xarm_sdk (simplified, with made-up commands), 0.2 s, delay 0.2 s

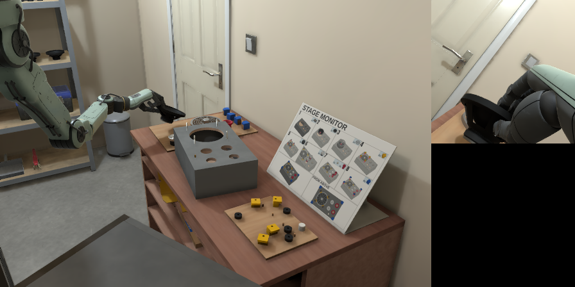R 686 452 131, 70 -1 -72, 72 -1 70, 4, tips 19 47 147, 29 71 150, 5 71 151, -14 52 67. Base. Camera 19 -1046 747, 49 75 -45, 83 -56 -2
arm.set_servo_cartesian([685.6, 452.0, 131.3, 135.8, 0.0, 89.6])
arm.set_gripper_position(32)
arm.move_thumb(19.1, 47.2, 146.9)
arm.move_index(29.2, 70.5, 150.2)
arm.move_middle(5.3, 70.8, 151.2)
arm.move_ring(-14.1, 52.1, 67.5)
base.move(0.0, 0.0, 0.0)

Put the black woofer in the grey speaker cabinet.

arm.set_servo_cartesian([685.0, 400.1, 193.1, 134.9, 0.1, 88.3])
arm.set_gripper_position(0)
arm.move_thumb(24.1, 78.0, 132.9)
arm.move_index(26.9, 50.5, 141.6)
arm.move_middle(6.3, 49.3, 138.7)
arm.move_ring(-14.2, 52.3, 67.5)
